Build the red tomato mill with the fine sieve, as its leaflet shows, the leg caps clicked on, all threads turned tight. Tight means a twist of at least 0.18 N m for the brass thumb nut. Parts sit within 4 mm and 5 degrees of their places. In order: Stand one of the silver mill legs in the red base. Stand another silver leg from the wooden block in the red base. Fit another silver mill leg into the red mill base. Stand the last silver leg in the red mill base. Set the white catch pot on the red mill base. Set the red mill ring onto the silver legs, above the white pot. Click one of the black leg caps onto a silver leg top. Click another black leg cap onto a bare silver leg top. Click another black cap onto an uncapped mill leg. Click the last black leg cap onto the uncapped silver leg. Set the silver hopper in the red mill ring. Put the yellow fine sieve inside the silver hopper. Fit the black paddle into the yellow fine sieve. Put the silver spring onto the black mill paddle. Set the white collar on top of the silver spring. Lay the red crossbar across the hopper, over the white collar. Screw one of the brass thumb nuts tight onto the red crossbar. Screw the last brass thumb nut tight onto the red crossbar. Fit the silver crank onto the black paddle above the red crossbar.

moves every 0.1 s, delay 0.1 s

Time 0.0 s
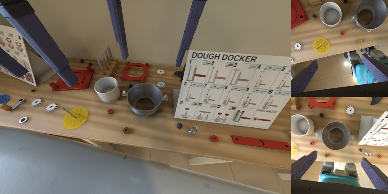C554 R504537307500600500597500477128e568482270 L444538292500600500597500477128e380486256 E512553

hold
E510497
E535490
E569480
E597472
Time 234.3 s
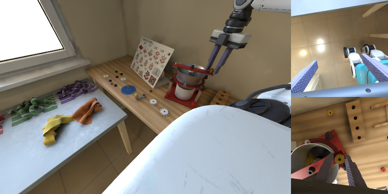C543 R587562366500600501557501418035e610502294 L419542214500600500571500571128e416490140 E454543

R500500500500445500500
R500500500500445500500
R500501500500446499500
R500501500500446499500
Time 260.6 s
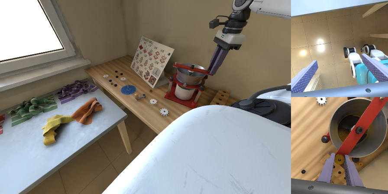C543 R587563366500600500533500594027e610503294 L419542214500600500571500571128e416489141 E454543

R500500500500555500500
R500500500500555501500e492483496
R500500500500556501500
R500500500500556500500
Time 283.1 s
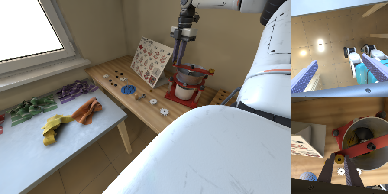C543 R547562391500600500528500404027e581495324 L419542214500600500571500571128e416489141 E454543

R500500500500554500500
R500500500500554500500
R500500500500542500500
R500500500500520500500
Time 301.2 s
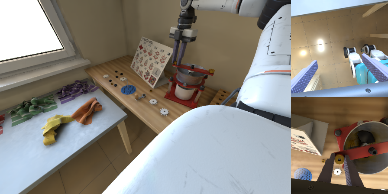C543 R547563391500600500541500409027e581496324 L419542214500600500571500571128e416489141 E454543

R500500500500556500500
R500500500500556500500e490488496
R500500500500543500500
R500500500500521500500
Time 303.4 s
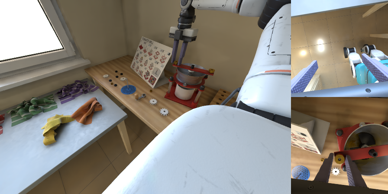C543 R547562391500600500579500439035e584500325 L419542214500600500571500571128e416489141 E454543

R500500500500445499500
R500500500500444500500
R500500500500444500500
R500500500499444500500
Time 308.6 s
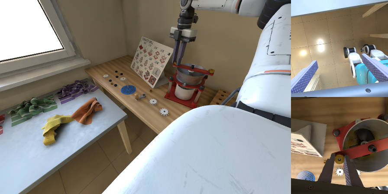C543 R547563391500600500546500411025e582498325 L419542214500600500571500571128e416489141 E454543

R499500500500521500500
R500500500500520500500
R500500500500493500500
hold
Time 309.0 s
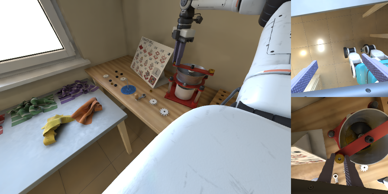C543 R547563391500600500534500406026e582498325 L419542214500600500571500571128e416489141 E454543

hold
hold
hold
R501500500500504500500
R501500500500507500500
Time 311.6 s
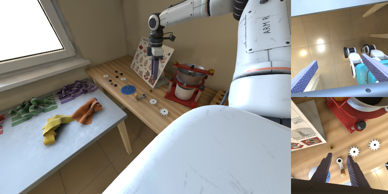C543 R509584380501600500511499401044e561494331 L419542214500600500571500571128e416489141 E454543

R469532492501505501500
R480529494500503501500
R490525497
R496514499
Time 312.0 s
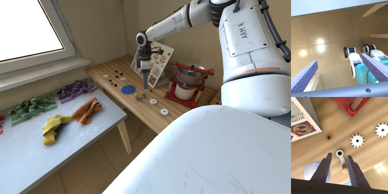C543 R500597377501600500506500400044e553498335 L419542214500600500571500571128e416489141 E454543

R499504500
hold
hold
R501511500
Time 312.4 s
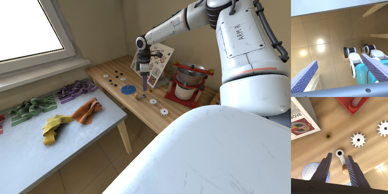C543 R499598377500600500506500400044e553499336 L419542214500600500571500571128e416489141 E454543

R501522499
R501526499500501500500
R500525500
R500523500
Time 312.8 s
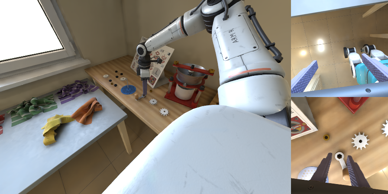C543 R500608377500600500505500400044e551503338 L419542214500600500571500571128e416489141 E454543

R499520500
R500515500
R500511500
hold
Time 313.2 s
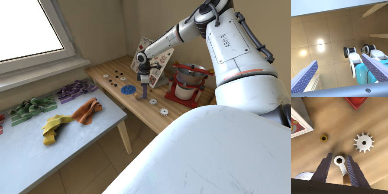C543 R500616377500600500505500400044e549506340 L419542214500600500571500571128e416489141 E454543

R500501500
R500500500
R500500500500500500460
R500500500500500500460
R500500500500500500460
hold
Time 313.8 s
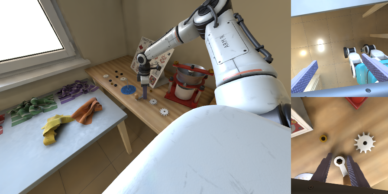C543 R500616377500600500505500400044e549506340 L419542214500600500571500571128e416489140 E454543

R500500500500500500463
hold
hold
hold
R501487500500496500500
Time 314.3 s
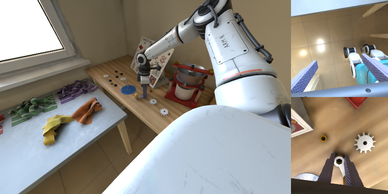C543 R500616377500600500505500400026e549506340 L419542214500600500571500571128e416489141 E454543

R502472500500490500500
R505458500500483500500
R511450501500477500500
R521446503500472500500
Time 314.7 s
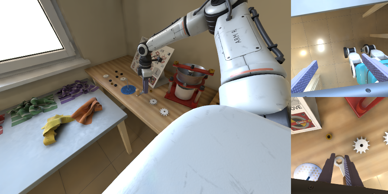C543 R502599377499600501530501404026e558501336 L419542214500600500571500571128e416489141 E454543

R530446504499470499500
R538450504499471499500
R543454505500471499500
R546457506500471499500
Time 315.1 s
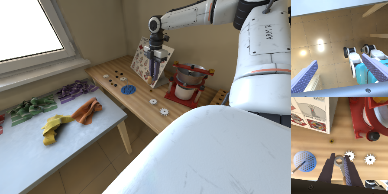C543 R518576379499600501569501427026e575500330 L419542214500600500571500571128e416489141 E454543

R548457507499472499500
R548458506499472499500
R549458506500472498500
R549458506500472498500
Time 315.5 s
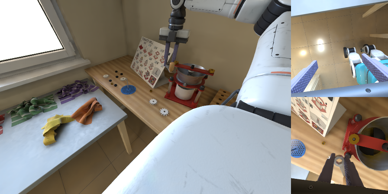C543 R539557382499600500593501463026e587503325 L419542214500600500571500571128e416489140 E454543

R548459506500472499500e508492489
R545467506500471499500e503484487
R541477506500470499500e501482487
R533497505500469498500e505493491
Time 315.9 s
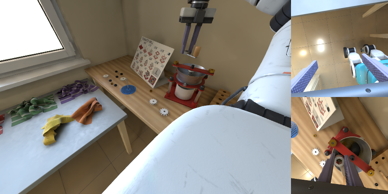C543 R559543384499600500600501508026e590499320 L419542214500600500571500571128e416489141 E454543

R524515504501470499500e510504494
R514526502500476499500e511509496
R506527501500482499500e510511499
R501517500500490499500
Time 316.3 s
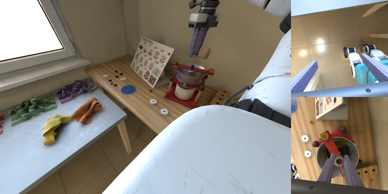C543 R566552385500600500590500544026e595503318 L419542214500600500571500571128e416489140 E454543

hold
R500499500
hold
hold
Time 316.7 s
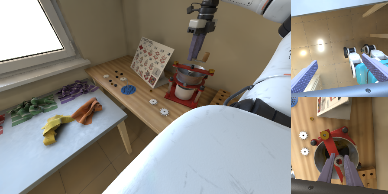C543 R566554385500600500589500546026e595503318 L419542214500600500571500571128e416490140 E454543

R500500500
R501502495
R503507486500501500500
R503510484
R501511490
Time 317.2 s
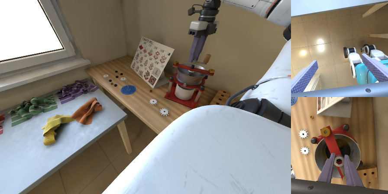C543 R566556380500600501589500545026e599506315 L419542214500600500571500571128e416490141 E454543

R500508495
hold
hold
hold
hold
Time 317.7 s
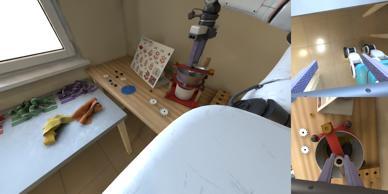C543 R566559379500600500589500545026e601507314 L419542214500600500571500571128e416490141 E454543

R500501501
hold
R500502500
R500503500
R500503500
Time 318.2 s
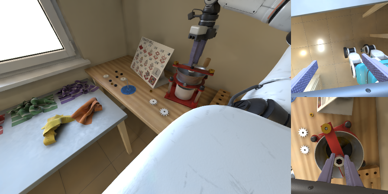C543 R566559379500600500589500545026e601508314 L419542214500600500571500571128e416490140 E454543

R500503500
hold
hold
hold
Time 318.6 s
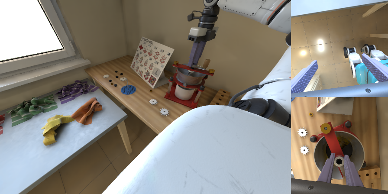C543 R566560379500600500589500545026e601508314 L419542214500600500571500571128e416490140 E454543

R501504499
R501508499500499501500
R500508500
R500505500
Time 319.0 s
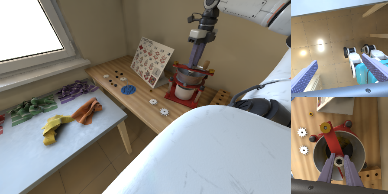C543 R567563379499600500589501546026e602510314 L419542214500600500571500571128e416490140 E454543

R500502500
hold
R500501500500500500500
hold
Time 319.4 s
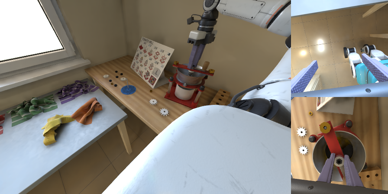C543 R567563379500600500589500546026e602510314 L419542214500600500571500571128e416490141 E454543

R500501500500500500518
hold
hold
hold
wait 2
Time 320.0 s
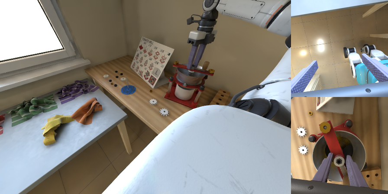C543 R567564379500600500589500546044e602510314 L419542214500600500571500571128e416490140 E454543

R500497500500500501505
R499484500
R496470497500500500518e493484498
R484465486e490471491
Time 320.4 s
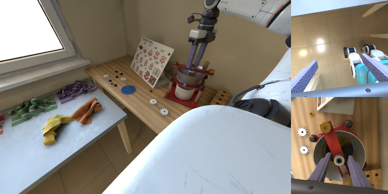C544 R566559379499600500589501546060e600506314 L419542214500600500571500571128e416489140 E454543

R471466475500500500515e490469488
R464472470e492476489
R464478471500500500508
R470484475
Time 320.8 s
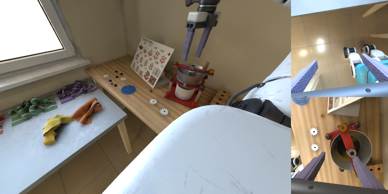C543 R553545369500600500589500546090e596495309 L419542214500600500571500571128e416489141 E454543

R478489481
R488494490
hold
hold
